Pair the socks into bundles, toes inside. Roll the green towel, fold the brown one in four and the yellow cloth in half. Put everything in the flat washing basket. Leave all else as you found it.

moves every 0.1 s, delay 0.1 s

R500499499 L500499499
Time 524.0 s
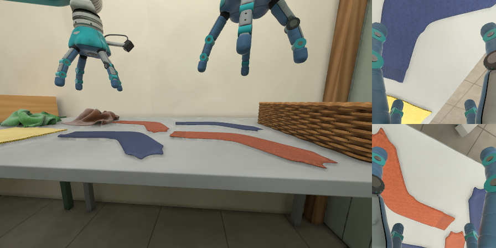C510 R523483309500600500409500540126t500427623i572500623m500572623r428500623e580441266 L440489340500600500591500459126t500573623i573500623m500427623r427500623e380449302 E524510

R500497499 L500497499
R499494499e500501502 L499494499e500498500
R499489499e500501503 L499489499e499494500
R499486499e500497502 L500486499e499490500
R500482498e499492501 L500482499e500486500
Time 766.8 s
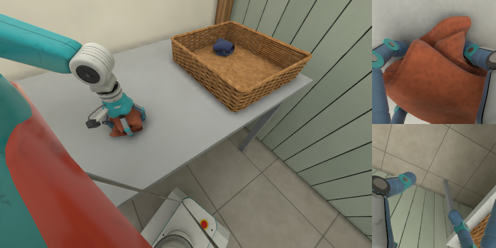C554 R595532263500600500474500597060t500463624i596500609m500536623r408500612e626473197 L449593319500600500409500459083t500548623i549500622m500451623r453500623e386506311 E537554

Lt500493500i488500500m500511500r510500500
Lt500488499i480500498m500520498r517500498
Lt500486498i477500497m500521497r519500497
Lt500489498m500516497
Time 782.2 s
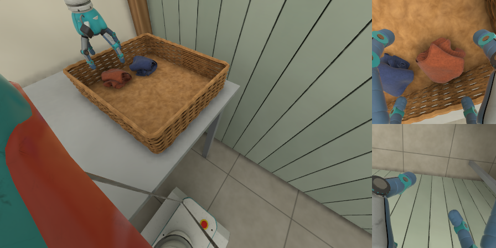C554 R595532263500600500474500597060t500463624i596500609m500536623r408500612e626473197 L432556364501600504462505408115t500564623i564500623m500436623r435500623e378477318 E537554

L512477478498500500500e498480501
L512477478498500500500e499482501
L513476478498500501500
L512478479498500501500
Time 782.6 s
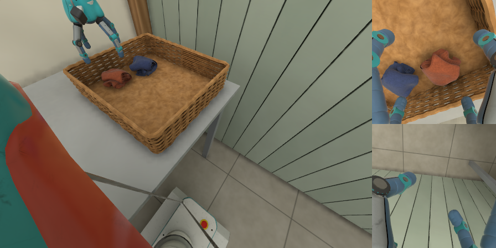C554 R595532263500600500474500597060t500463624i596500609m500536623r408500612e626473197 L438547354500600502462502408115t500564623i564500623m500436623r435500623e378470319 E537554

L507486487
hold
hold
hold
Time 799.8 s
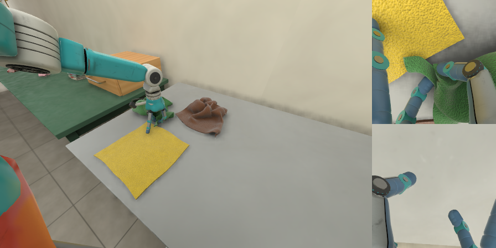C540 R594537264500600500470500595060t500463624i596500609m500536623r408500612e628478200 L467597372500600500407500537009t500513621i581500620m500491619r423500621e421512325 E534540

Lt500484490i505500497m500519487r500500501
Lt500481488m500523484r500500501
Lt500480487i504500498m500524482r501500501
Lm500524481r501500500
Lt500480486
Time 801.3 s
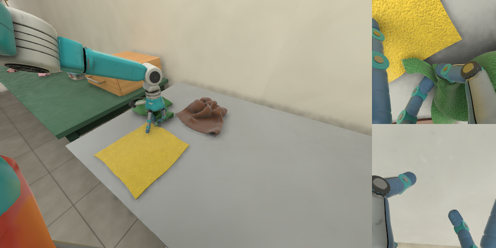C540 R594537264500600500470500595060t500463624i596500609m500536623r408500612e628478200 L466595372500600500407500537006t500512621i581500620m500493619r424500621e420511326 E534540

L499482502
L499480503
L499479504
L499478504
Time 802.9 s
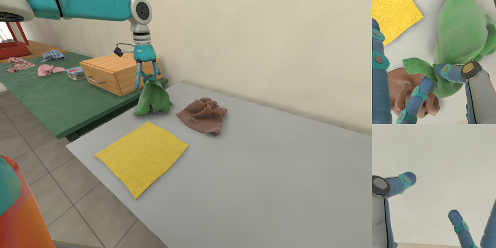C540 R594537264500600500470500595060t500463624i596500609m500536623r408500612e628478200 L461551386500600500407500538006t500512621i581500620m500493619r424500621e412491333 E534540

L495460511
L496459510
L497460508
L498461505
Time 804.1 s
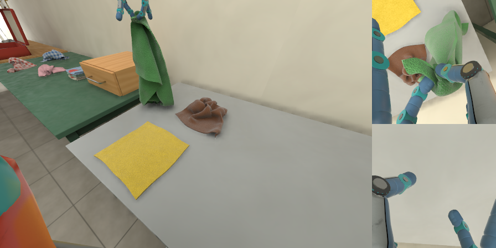C540 R594537264500600500470500595060t500463624i596500609m500536623r408500612e628478200 L459501392500600500407500538006t500512621i581500620m500493619r424500621e415469337 E534540

L499458496e503471498
L499458495e503470497
L500461494e503472496
L499475496500499499500e501482497
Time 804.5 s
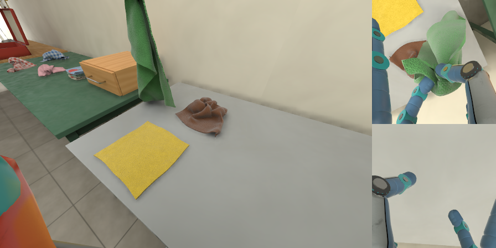C540 R594537264500600500470500595060t500463624i596500609m500536623r408500612e628478200 L459482390500600500407500538006t500512621i581500620m500493619r424500621e417453336 E534540

L499491498
L499498499500500500500
hold
hold
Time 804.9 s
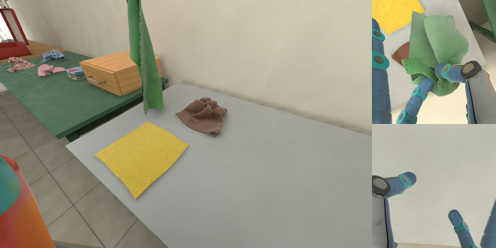C540 R594537264500600500470500595060t500463624i596500609m500536623r408500612e628478200 L459480389500600500407500537006t500512621i581500620m500493619r424500621e417451336 E534540

L500498499
R499494499e500500500 L500494499e502501502
R499487499e499496499 L500487499e503499503
R500480499e499490499 L499480499e503493503
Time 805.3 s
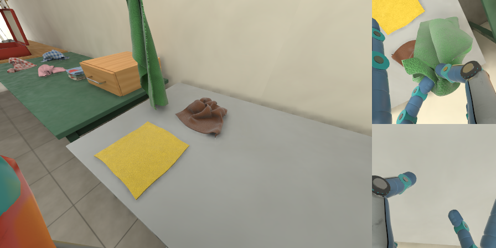C540 R594536264500600500470500595060t500463624i596500609m500536623r408500612e628479200 L459479389500600500407500538006t500512621i581500620m500493619r424500621e417452336 E534540

R500475499e499486499 L499474499e504487502
R499474499e499485500 L499473499e504483502
R499474499e499484500 L500474499e502480501
R500476499e499483500 L500476499e500478500
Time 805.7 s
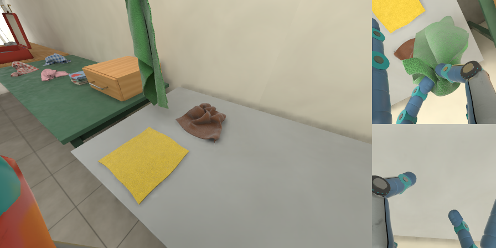C540 R594535264500600500470500595060t500463624i596500609m500536623r408500612e627482200 L459478389500600500407500537006t500512621i581500620m500493619r424500621e419455337 E534540

R500477499e499483500 L499476499e500478500
R499478499e499485500 L499477499e500479500
R499479499e499486500 L500479499e500480500
R499483499e498488500 L500484499e498483500
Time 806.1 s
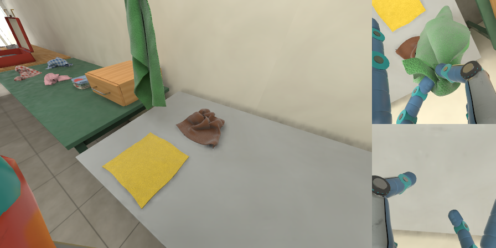C540 R594535264500600500470500595060t500463624i596500609m500536623r408500612e627484199 L459478389500600500407500538006t500512621i581500620m500493619r424500621e419455337 E534540

R499490499e498494500 L499490499e497489500
Re499499499
R500499499
hold
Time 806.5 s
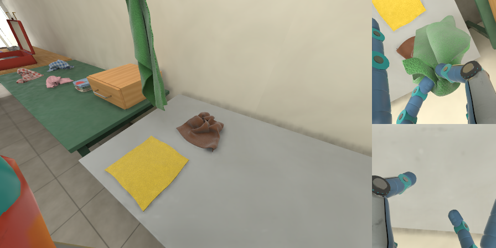C540 R593537264500600500470500595060t500463624i596500609m500536623r408500612e626487199 L459480389500600500407500537006t500512621i581500620m500493619r424500621e419456337 E534540

hold
hold
hold
E500489
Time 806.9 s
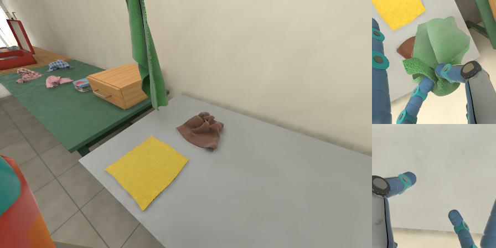C540 R594537264500600500470500595060t500463624i596500609m500536623r408500612e626487199 L459480389500600500407500537006t500512621i581500620m500493619r424500621e419456337 E534540

E500465
E500437
E500419
E500422
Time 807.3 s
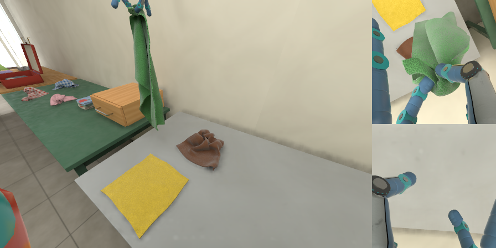C528 R594541263500600500470500595060t500463624i596500609m500536623r408500612e626491197 L459484388500600500407500538006t500512621i581500620m500493619r424500621e419460335 E534528

E500446
hold
hold
hold
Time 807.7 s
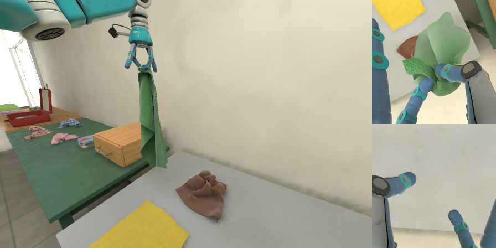C518 R594545262500600500470500595060t500463624i596500609m500536623r408500612e626495197 L459488387500600500407500538006t500512621i581500620m500493619r424500621e419464335 E534517

hold
hold
hold
hold
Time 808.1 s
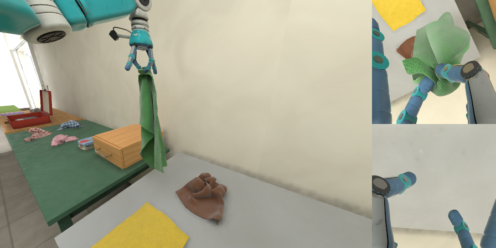C517 R594545262500600500470500595060t500463624i596500609m500536623r408500612e626495197 L459488387500600500407500538006t500512621i581500620m500493619r424500621e419464335 E534517

hold
hold
hold
hold
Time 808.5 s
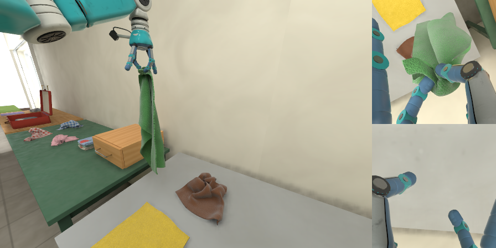C517 R594545262500600500470500595060t500463624i596500609m500536623r408500612e626495197 L459488387500600500407500538006t500512621i581500620m500493619r424500621e419464335 E534517

hold
hold
hold
hold
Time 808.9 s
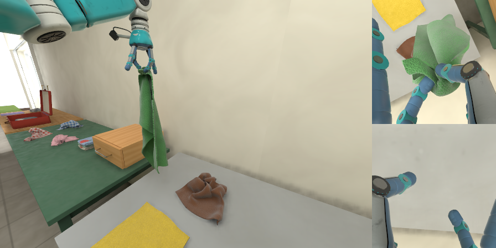C517 R594545262500600500470500595060t500463624i596500609m500536623r408500612e626495197 L459488387500600500407500538006t500512621i581500620m500493619r424500621e419464335 E534517

hold
hold
hold
hold
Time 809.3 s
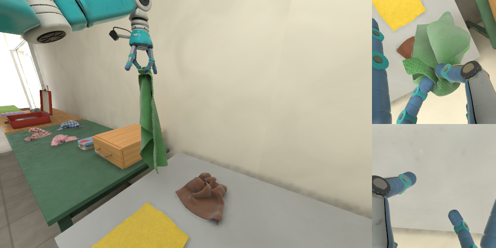C517 R594545262500600500470500595060t500463624i596500609m500536623r408500612e626495197 L459488387500600500407500538006t500512621i581500620m500493619r424500621e419464335 E534517

hold
hold
hold
hold
hold
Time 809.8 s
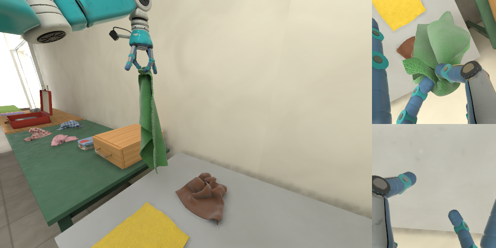C517 R594545262500600500470500595060t500463624i596500609m500536623r408500612e626495197 L459488387500600500407500538006t500512621i582500620m500493619r424500621e419464335 E534517

hold
hold
hold
hold
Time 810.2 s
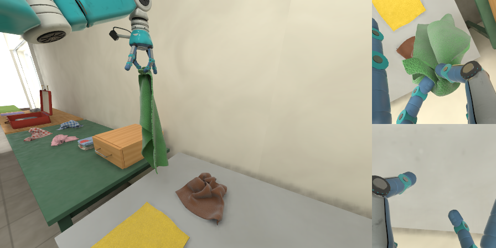C517 R594545262500600500470500595060t500463624i596500609m500536623r408500612e626495197 L459488387500600500407500538006t500512621i582500620m500493619r424500621e419464335 E534517

hold
hold
hold
hold
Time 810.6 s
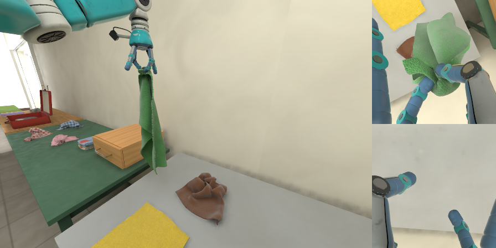C517 R594545262500600500470500595060t500463624i596500609m500536623r408500612e626495197 L459488387500600500407500538006t500512621i582500620m500493619r424500621e419464335 E534517

hold
hold
hold
hold
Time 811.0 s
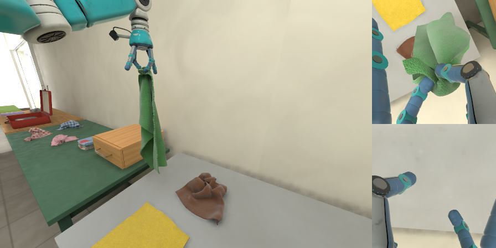C517 R594545262500600500470500595060t500463624i596500609m500536623r408500612e626495197 L459488387500600500407500538006t500512621i582500620m500493619r424500621e419464335 E534517

hold
hold
L507499491500493500500e496499498
L514499484500486500500e497496499
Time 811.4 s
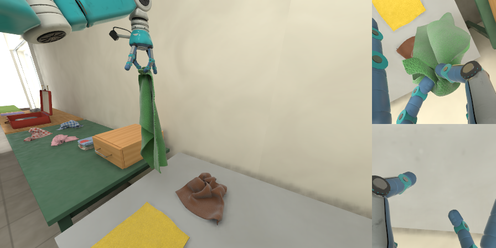C517 R594545262500600500470500595060t500463624i596500609m500536623r408500612e626495197 L459488387500600500407500536006t500512621i582500619m500493619r424500621e419464335 E534517

L517498481500483500500e495495497
L517498481500482500500e497494498
L517499482501482500500m500524481e499493499
L517500482500482500500e499493498
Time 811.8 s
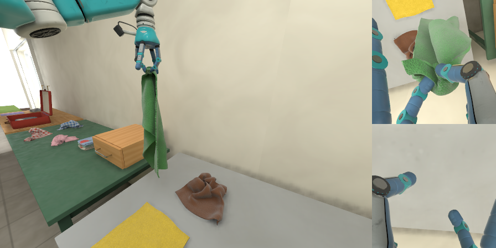C517 R594545262500600500470500595060t500463624i596500609m500536623r408500612e626495197 L468489378499600500400499509006t500512621i582500619m500493619r424500621e417462334 E534517

L517499482500483499500e501491499
L517499482500483499500e500492498
L517499482500482499500e503490499
L517498482500482500500e505489499
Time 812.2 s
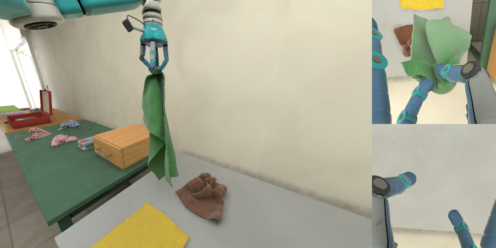C517 R594545262500600500470500595060t500463624i596500609m500536623r408500612e626495197 L476489371500600500402500483005t500512621i582500619m500493619r424500621e418458333 E534517

L517499482500483500500e506493500
L518499482500483500500
L517499481500482500500
L517499482500482500500
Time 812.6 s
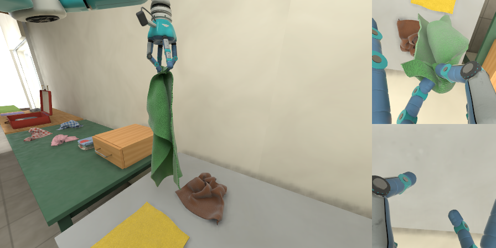C517 R594545262500600500470500595060t500463624i596500609m500536623r408500612e626495197 L483489363500600500409500458005t500512621i582500619m500493619r424500621e420456334 E534517

L517499482500482499500
L517499482500482499500
L517499482500483500500
L518499482500483500500
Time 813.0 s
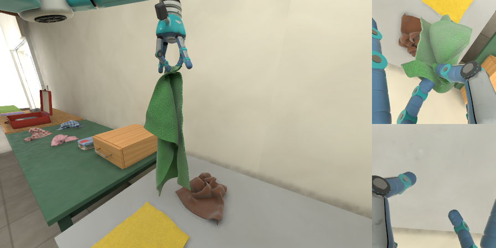C517 R594545262500600500470500595060t500463624i596500609m500536623r408500612e626495197 L491490356500600500423500436005t500512621i583500619m500493619r424500621e425455334 E534517

L518499482500482500500
L517499482500482500500
L517499482500483500500
L517499482500483499500e513495500
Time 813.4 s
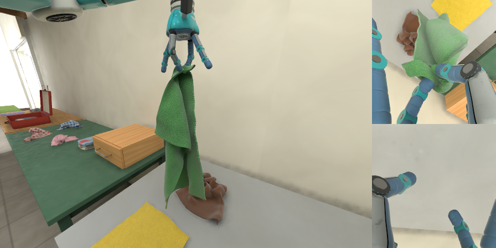C517 R594545262500600500470500595060t500463624i596500609m500536623r408500612e626495197 L499490348500600500443500418005t500511621i583500619m500493619r424500621e430455335 E534517

L517499482500482499500e512493499
L517499482500482500500e514494499
L517499482500482500500e515498500
L518499482501483500500
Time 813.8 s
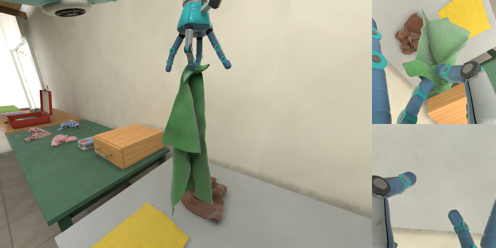C517 R594545262500600500470500595060t500463624i596500609m500536623r408500612e626495197 L506490341500600500466500406005t500511621i583500619m500493619r424500621e436452335 E534517

L517499483501483500500
L517499482500482499500
L517499482500482499500
L517498482500483500500
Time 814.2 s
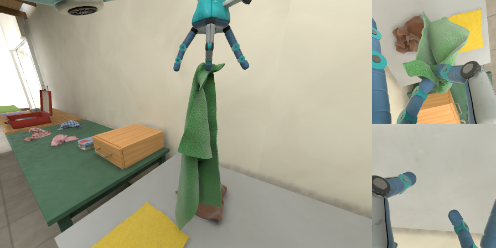C517 R594545262500600500470500595060t500463624i596500609m500536623r408500612e626495197 L514491334500600500492500400004t500511621i583500619m500493619r424500621e443451334 E534517

L518498482500483500500
L518499482500482500500
L517499483500482500500
L517499483500483499500t500481487
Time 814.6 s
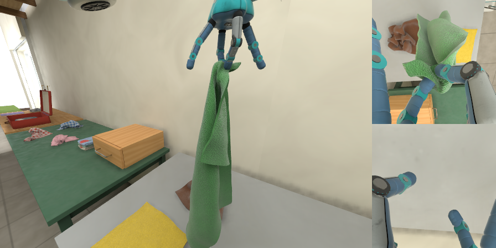C517 R594545262500600500470500595060t500463624i596500609m500536623r408500612e626495197 L522491327500600500518500402004t500511620i583500619m500493619r424500621e451450332 E534517

L517499483500483499500
L517499482500482500500e518493493
L518499482500482500500
L518499482501483500500m500524481
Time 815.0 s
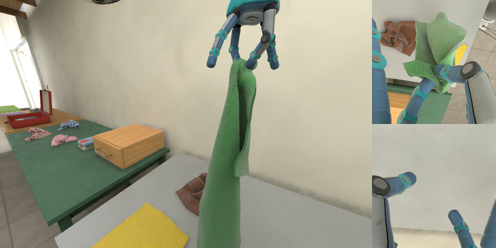C517 R594545262500600500470500595060t500463624i596500609m500536623r408500612e626495197 L530491319500600500543500410004t500511620i583500619m500493619r424500621e459448330 E534517

L517499483501483500500
L516498484500484499500
L509498489500490499500
L502499495500496500500
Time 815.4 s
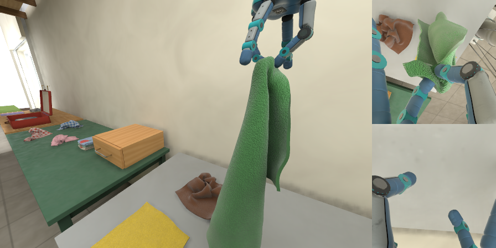C517 R594545262500600500470500595060t500463624i596500609m500536623r408500612e626495197 L536491314500600500560500420004t500510620i583500619m500493619r424500621e465447327 E534517

L499499499
hold
hold
E497500
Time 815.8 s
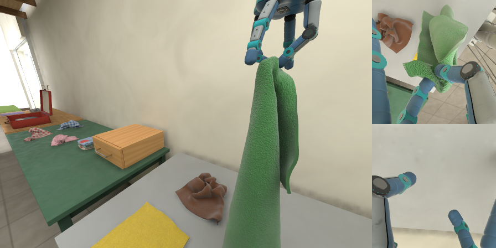C517 R594545262500600500470500595060t500463624i596500609m500536623r408500612e626495197 L537491313500600500561500421004t500510620i583500619m500493619r424500621e466446327 E534517

E480502
L499498499 E451505
E421508
E404509
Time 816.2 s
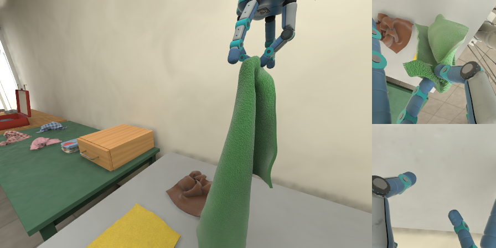C518 R589545273500600500459500591060t500463624i596500609m500536623r408500612e629495212 L526491317500600500570500429004t500510620i583500619m500493619r424500621e455446322 E528518

E409509
E435506
hold
hold
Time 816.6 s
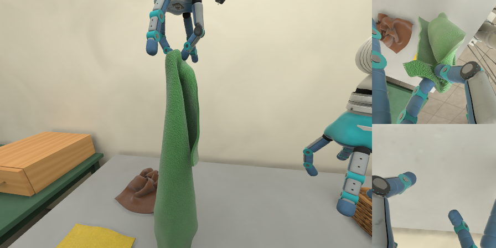C520 R568544301500600500430500571060t500463624i596500609m500536623r408500612e626494258 L494490321500600500591500458004t500510620i583500619m500493619r424500621e425445301 E507520

hold
hold
hold
hold
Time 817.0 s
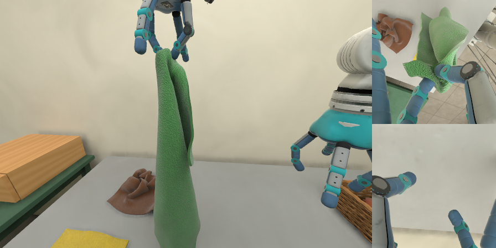C520 R566544303500600500428500569060t500463624i596500609m500536623r408500612e625494262 L491490321500600500592500460004t500510620i583500619m500493619r424500621e423445299 E506520

hold
hold
hold
hold
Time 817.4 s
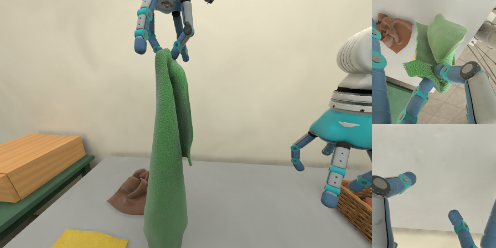C520 R566544303500600500428500569060t500463624i596500609m500536623r408500612e625494262 L491490321500600500592500460004t500510620i583500619m500493619r424500621e423445299 E506520

hold
hold
hold
hold
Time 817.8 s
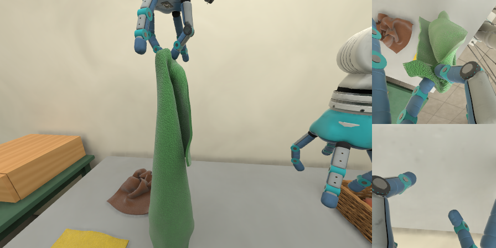C520 R566544303500600500428500569060t500463624i596500609m500536623r408500612e625494262 L491490321500600500592500460004t500510620i583500619m500493619r424500621e423445299 E506520

hold
hold
hold
hold
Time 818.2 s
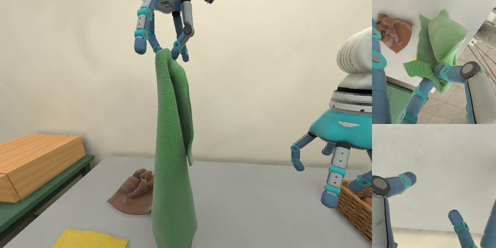C520 R566544303500600500428500569060t500463624i596500609m500536623r408500612e625494262 L491490321500600500592500460004t500510620i583500619m500493619r424500621e423445299 E506520

hold
hold
hold
hold
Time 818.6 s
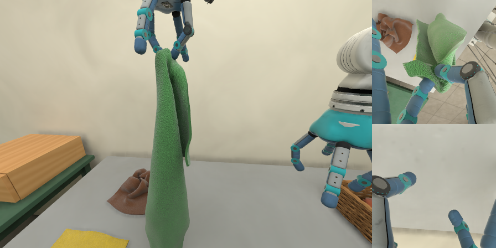C520 R566544303500600500428500569060t500463624i596500609m500536623r408500612e625494262 L491490321500600500592500460004t500510620i583500619m500493619r424500621e423445299 E506520

hold
hold
hold
hold
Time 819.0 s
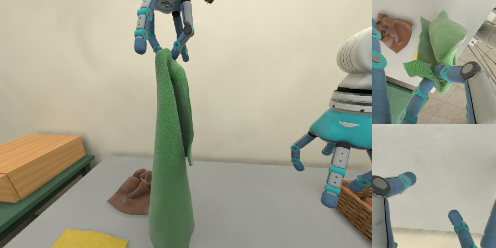C520 R566544303500600500428500569060t500463624i596500609m500536623r408500612e625494262 L491490321500600500592500460004t500510620i583500619m500493619r424500621e423445299 E506520

hold
hold
hold
hold
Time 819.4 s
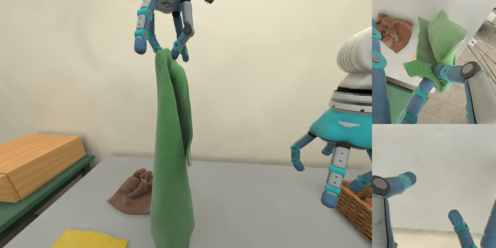C520 R566544303500600500428500569060t500463624i596500609m500536623r408500612e625494262 L491490321500600500592500460004t500510620i583500619m500493619r424500621e423445299 E506520

hold
hold
R497499499502507503500 L500498500500499500500
R494498500504513507500m500499500
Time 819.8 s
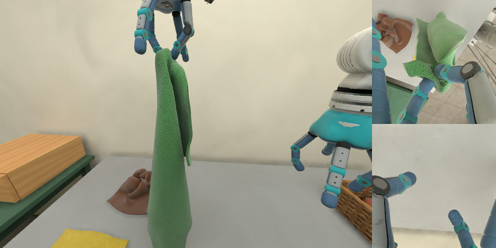C520 R565544303499600500429499570060t500463624i596500609m500536623r408500612e625494262 L491490321500600500592500460004t500510620i583500619m500493619r424500621e423445299 E506520

R493498500505516508500 L501498500500499500500
R492498500505516508500t500501500 L501498500500498500500
R491499499505516508500 L500499501
R491499499505516508500t500502499m500498499 L500499502
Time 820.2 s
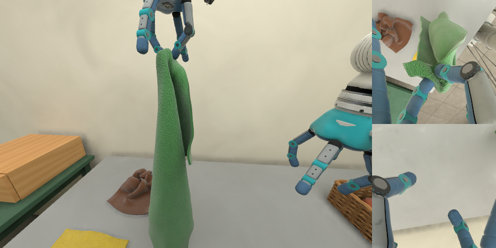C520 R561544304487599510451485586058t500464624i596500609m500536623r408500612e628497257 L491490322500600500593500462004t500510620i583500619m500493619r424500621e423445299 E506520

R491499499505516508500m500499500r497500497 L500498502500499500500
R491498500505516508500 L501498501500498500500
R491498500506515508500 L501498501
R490499499506515508500m500499500r495500496 L500499502501498500500
